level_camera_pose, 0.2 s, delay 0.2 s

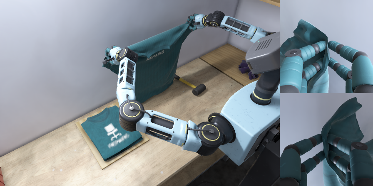R 289 655 1277, -49 46 74, 25 89 -38, 0, tips 18 -11 129, 19 5 128, -19 7 129, -19 -7 128. L -188 656 954, -50 45 74, -25 -89 37, 0, tips 19 10 129, 19 -6 128, -19 -7 128, -19 7 128. Base. Camera 2049, -3 71 71, 100 5 0
R572664569451546574525589462000t500500500i500500500m500500500r500500500 L453664489450545574475411537000t500500500i500500500m500500500r500500500 B500500500

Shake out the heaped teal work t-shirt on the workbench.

R580677559456560567534580451000t500519490i500475483m500472482r500526483 L460677478454559567468419550000t500482490i500525484m500526483r500473483
